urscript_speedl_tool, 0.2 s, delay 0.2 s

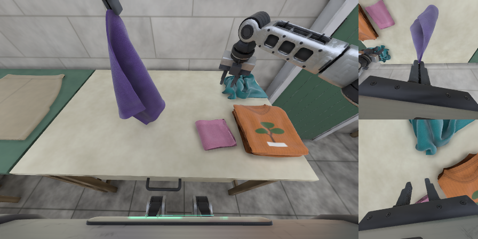R 210 311 448, 0 98 18, 93 6 -35, 34. L -135 49 334, 13 93 34, -93 0 36, 2. Base. Head 0 52. Camera 1235, 0 79 62, 100 0 0

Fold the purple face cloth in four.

speedl(in_tool([0.000, 0.000, 0.000, 0.00, 0.00, 0.00]), a=5) # right
rq_move(175) # right
speedl(in_tool([0.000, 0.000, 0.000, 0.00, 0.00, 0.00]), a=5) # left
rq_move(255) # left
set_base([0.000, 0.000, 0.00])
set_head([0.00, 0.00])
